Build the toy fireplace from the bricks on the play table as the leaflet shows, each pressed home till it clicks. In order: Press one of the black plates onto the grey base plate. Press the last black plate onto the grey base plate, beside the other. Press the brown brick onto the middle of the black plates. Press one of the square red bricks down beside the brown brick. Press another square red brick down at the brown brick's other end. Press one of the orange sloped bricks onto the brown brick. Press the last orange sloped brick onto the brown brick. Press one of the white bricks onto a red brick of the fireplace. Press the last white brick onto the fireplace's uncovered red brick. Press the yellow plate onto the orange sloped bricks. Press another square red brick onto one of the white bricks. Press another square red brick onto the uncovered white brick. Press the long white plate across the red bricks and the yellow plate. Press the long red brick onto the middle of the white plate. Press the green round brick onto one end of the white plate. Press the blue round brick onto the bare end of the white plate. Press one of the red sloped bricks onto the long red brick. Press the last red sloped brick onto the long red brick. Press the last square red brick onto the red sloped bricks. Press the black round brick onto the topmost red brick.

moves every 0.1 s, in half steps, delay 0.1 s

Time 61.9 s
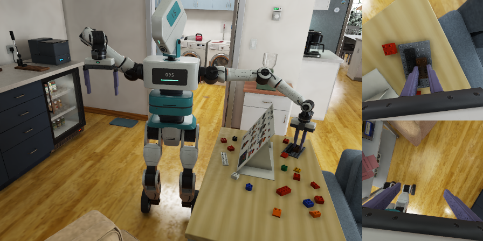C525 R409610561500600500400500508128e378550629 L685698594500600499578500438025e630600634

hold
hold
L500514500
L500524500500500500500
L500534500
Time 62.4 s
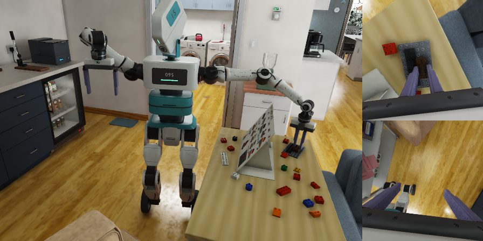C525 R409610561500600500400500508128e378550629 L685698594500600499578499438025e630600633

L498542499
L498548499
L498546499
hold
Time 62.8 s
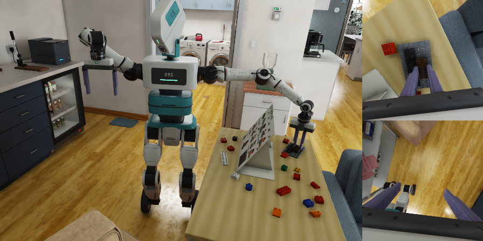C525 R408610561501600500400501508128e378550629 L685699594500600499578499438025e629601633

L500544500
L500534500
L500522500
L500512500
L500504500
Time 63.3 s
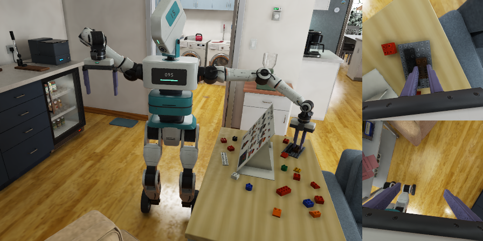C525 R409610561500600500400500508128e378550629 L685699594500600499578499438025e630600633

L500502500
hold
hold
L500502500500500500522
hold
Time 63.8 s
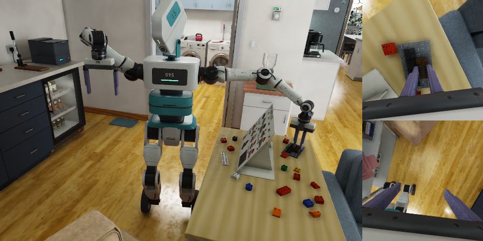C525 R409610561500600500400500508128e378550629 L685699594500600499578499438025e630600633

hold
hold
hold
hold
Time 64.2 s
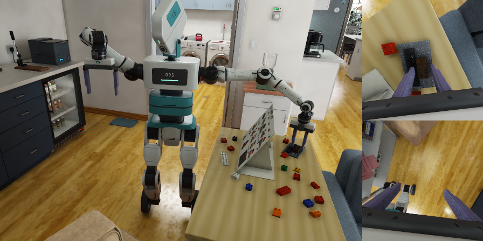C525 R409610561500600500400500508128e378550629 L685699594500600499578500438047e630600633

hold
hold
hold
L500498500
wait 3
L499472506
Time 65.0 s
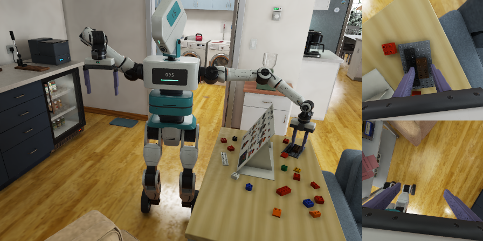C525 R409610561500600500400500508128e378550629 L685699594500600499578499438047e630599634

L497448520e500470538
L491452553500498500500e495452558
L481476585500496500493
L478500601502496501500
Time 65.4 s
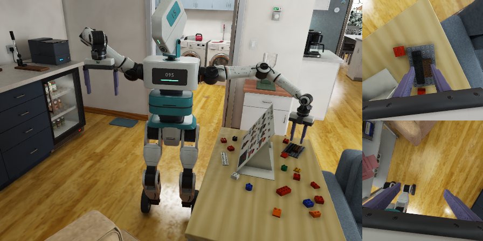C525 R409610561500600500400500508128e378550629 L684690602501600499579499439047e629593641

L477518599501496503500
L484530572
L490534543502498501500
L496522518
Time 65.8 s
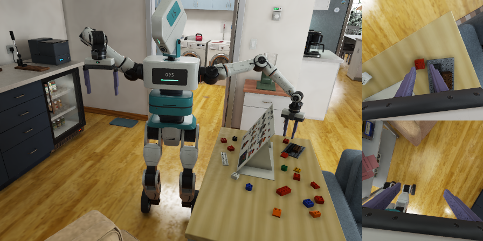C525 R409610561500600500400500508128e378550629 L680695620500600499580500440040e627584652

L499508506
hold
hold
L499510497
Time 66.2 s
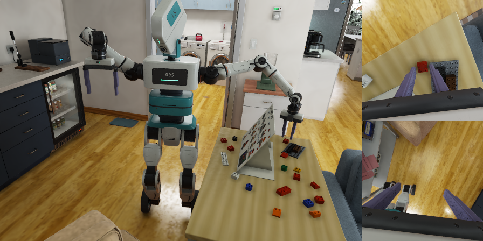C525 R409610561500600500400500508128e378550629 L679697622500600500581500441040e627585652

L498518499500498500496
L500518500
L500512500
hold
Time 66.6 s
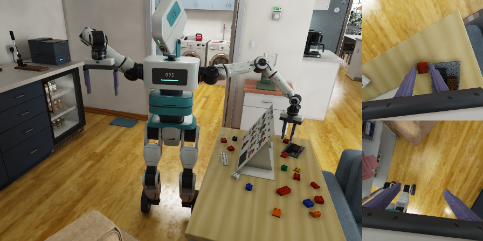C525 R409610561500600500400500508128e378550629 L679700622500600500581500441036e627586651

L501502498
L501500498500500500464
L500500500
hold
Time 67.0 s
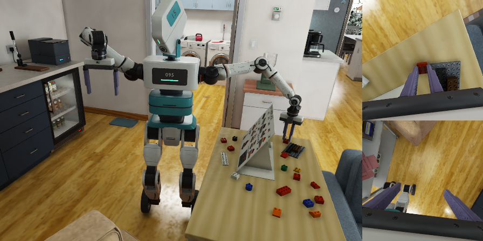C525 R409610561500600500400500508128e378550629 L679700621500600500581500441025e627587650

hold
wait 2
L503480495500502500500
L511460486
L525452466500502500500
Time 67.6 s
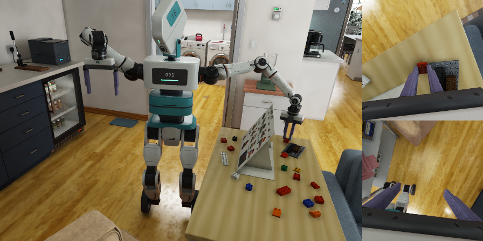C525 R410610561500600500400500508128e378550629 L680697621500600500581500441025e627586651

L539454447500504500500
L548466436500506500500
L547482438
L536502452499504497500
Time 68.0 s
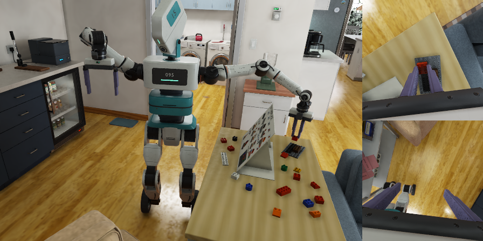C525 R409610561500600500400500508128e378550629 L690688607499600500579501438025e629593641

L523516470
L511512486
hold
hold
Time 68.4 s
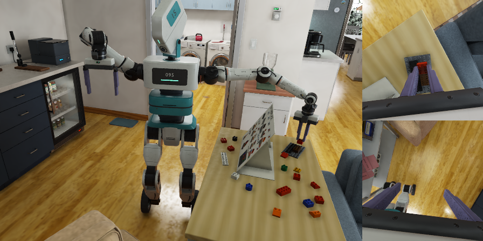C525 R410610561500600500400500508128e378550629 L693690603500600500578500437025e630598636

hold
L502514501
L504528500
L503532499
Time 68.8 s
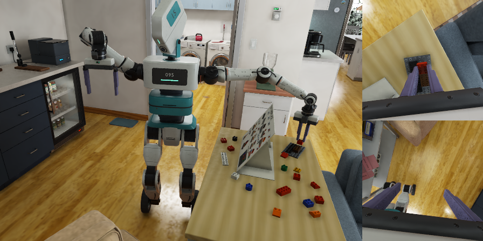C525 R409610561500600500400500508128e378550629 L693692603500600500578500437025e630598636

L500528500
L497520501
L499512502
L498506499
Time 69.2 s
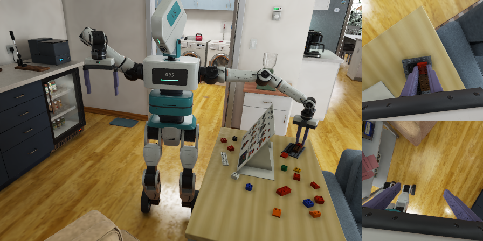C525 R409610561500600500400500508128e378550629 L693698603501600500578499437025e630602633

hold
hold
L498500499
L498496499
L500496500502500501500
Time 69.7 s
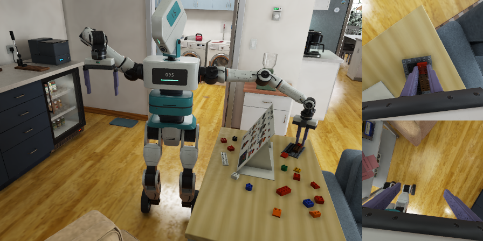C525 R409610561500600500400500508128e378550629 L693698603501600500578499437025e630602633

hold
L501504498
L503508499
L500506500
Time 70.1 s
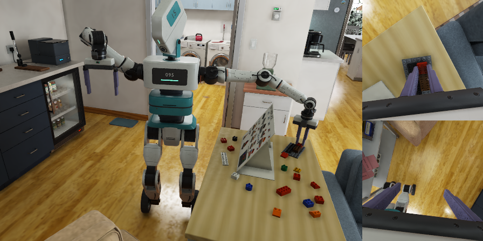C525 R409610561500600500400500508128e378550629 L693698603500600500578500437025e630602632

hold
hold
L500516500
L500528500
